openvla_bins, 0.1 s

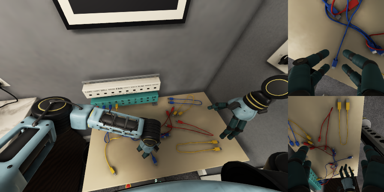R 326 107 465, -26 61 75, -2 77 -64, 112, tips 18 -66 131, 19 66 131, -19 66 131, -19 -66 131. L 24 261 545, 0 63 78, 76 -50 41, 27, tips 19 21 131, 19 -22 131, -19 -22 131, -19 21 131. Base. Camera 1449, 0 -63 -77

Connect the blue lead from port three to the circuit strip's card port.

128 128 128 128 128 128 255 128 128 128 128 128 128 128 128 128 128 128 128 130 133 132 129 131 133 63 128 128 128 128 128 128 128 128 128 128 128 128 128 128 128
